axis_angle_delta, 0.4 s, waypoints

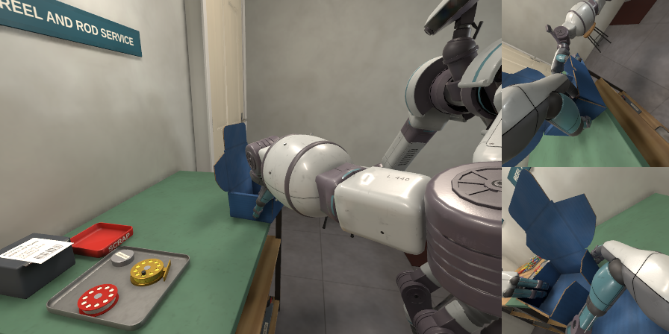R 678 -84 858, 0 92 -39, 100 -1 0, 119, tips 23 -27 144, 30 143 145, 6 144 146. L 672 128 858, 36 -4 -93, 11 99 0, 5, tips 22 -47 152, 30 -72 153, 6 -73 153. Base. Camera 518 856 1211, 23 -94 -27, -97 -23 -1

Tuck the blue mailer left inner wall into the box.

right position: -0.2 -0.2 0.0; rotation: 0.04 -0.14 -0.99 1.4; thumb: 0.2 -0.7 -0.5; index: 0.0 0.6 -0.5; middle: 0.0 0.6 -0.5
left position: -0.1 -0.2 0.0; rotation: -0.96 -0.26 0.05 0.1; gripper: 0.0; thumb: 0.1 -1.2 -0.4; index: 0.0 0.2 -0.1; middle: 0.0 0.6 -0.3
base: 0.0 0.0 0.0
